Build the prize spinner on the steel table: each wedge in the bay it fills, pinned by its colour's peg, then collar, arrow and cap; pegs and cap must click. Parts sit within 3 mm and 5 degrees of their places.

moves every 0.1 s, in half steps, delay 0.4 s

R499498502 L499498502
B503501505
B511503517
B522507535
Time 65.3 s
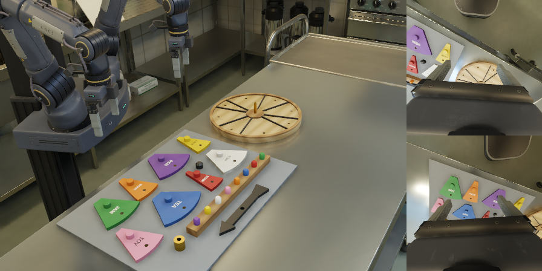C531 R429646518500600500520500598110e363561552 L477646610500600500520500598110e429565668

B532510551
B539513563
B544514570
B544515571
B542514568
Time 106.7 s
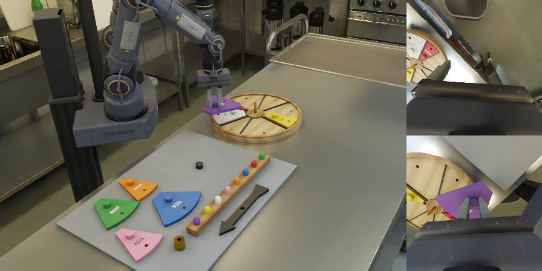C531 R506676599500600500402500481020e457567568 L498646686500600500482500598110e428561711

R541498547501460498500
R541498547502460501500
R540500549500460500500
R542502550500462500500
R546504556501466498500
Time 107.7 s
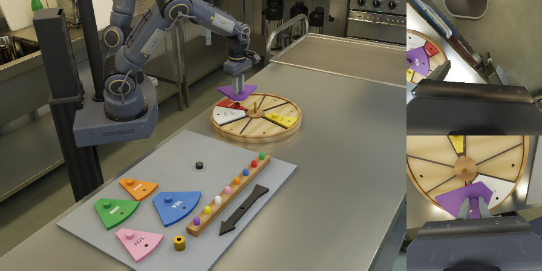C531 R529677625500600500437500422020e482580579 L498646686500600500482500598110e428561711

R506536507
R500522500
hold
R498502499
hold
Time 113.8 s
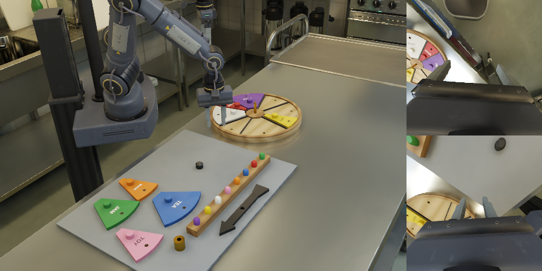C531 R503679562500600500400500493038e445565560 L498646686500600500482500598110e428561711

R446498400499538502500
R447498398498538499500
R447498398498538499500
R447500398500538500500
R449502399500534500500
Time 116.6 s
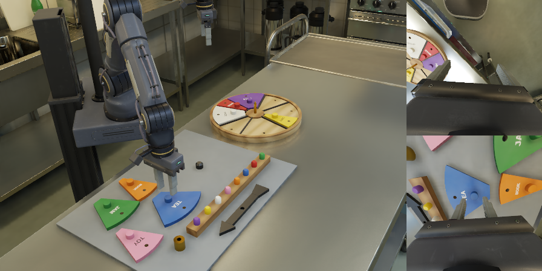C531 R469688494500600500421500562038e446574545 L498646686500600500482500598110e428561711

R497522501
R497520501
R497512501
hold
hold
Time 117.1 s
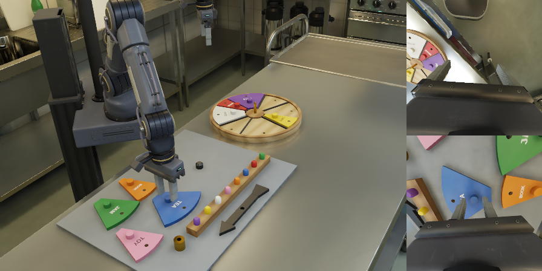C531 R469694494500600500421500562038e448577542 L498646686500600500482500598110e428561711

R499496502500500500461
hold
hold
hold
hold
hold
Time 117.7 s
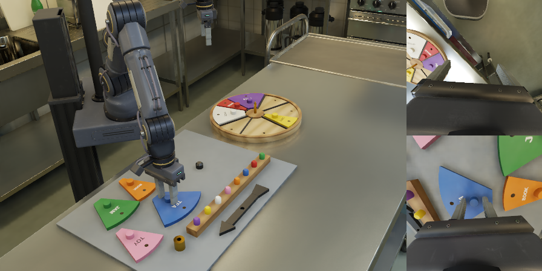C531 R469696494500600500421500562038e449578541 L498646686500600500482500598110e428561711

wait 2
R497478501
R498456504
R501428507
R508418516500502500500
R527424539500510500500
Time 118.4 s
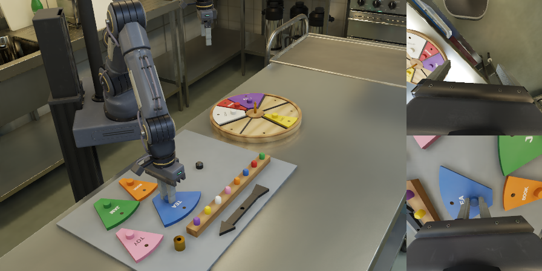C531 R469696494500600500421500562020e448578542 L498646686500600500482500598110e428561711

R547442565500516500500
R563466584500522500500
R565484589500522500500
R566494592500522500500
R567496595501524498500
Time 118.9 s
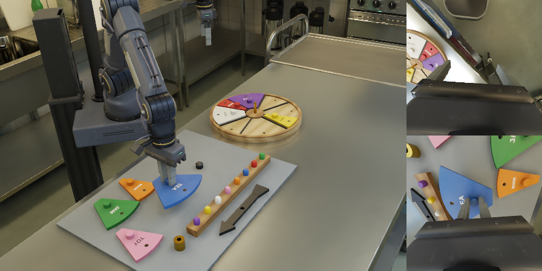C531 R473679499500600500424500565020e443569552 L498646686500600500482500598110e428561711

R567498595501524498500
R568498593501524498500
R568498593500524500500
R568498593500524500500
R566498592500524500500
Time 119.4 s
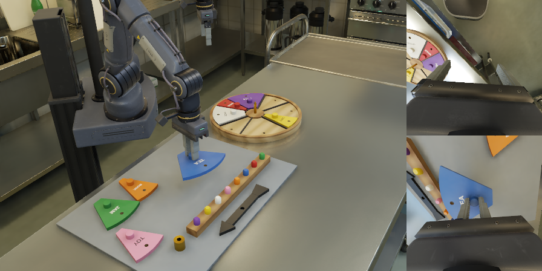C531 R490676522500600500439500579020e443566558 L498646686500600500482500598110e428561711

R568498593501524498500
R568498593501524498500
R568498591501524498500
R568498593500524500500
R568498593500524500500
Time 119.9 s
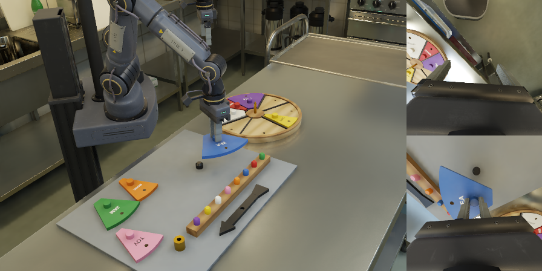C531 R508676546500600499457500590020e451567561 L498646686500600500482500598110e428561711

R568498593501524498500
R568500593501522498500
R565504589501518498500
R562510586501514498500
R553520572
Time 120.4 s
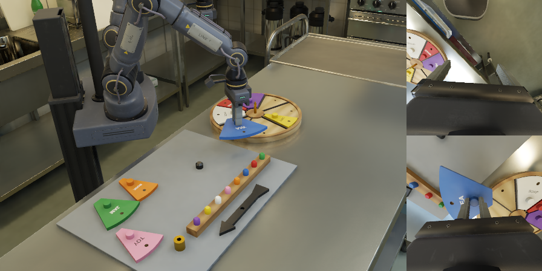C531 R526676569500600499477501597020e465571567 L498646686500600500482500598110e428561711

R543530559500504500500
R526540537
R511544520
R504534506
R500520500
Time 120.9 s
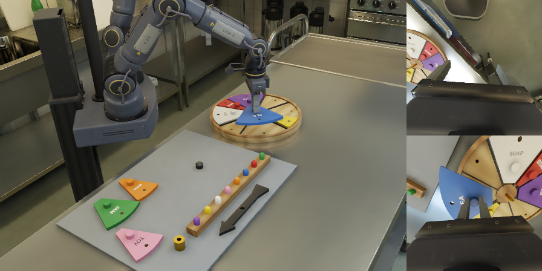C531 R542679590500600500489500599020e479578577 L498646686500600500482500598110e428561711

R498508499
hold
hold
hold
hold
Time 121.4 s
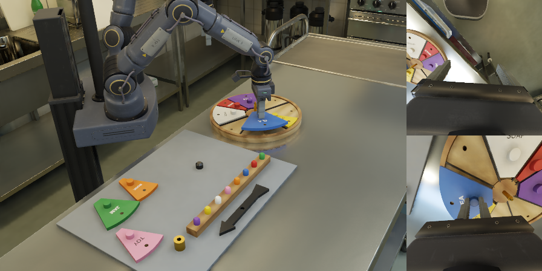C531 R545688594500600500490500599020e484582579 L498646686500600500482500598110e428561711

hold
hold
R498498499
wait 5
R497504501500504500500
R497510501500506500500
R497512501
R497510501
R496508500
R496508498
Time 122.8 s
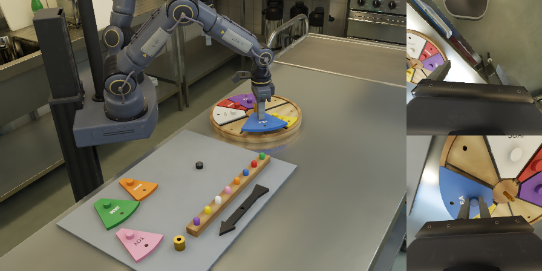C531 R545689594500600500491500600020e484582579 L498646686500600500482500598110e428561711

R498510499
R500510500
hold
hold
hold
